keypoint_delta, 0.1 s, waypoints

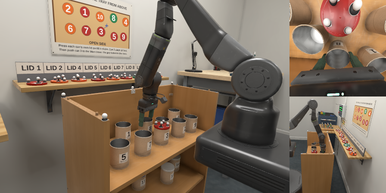R 19 318 813, -8 99 6, -59 0 -81, 70. Base. Camera 390, 1 22 98, 100 -4 0

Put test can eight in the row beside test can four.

R500500500496501495504500507 B500500500
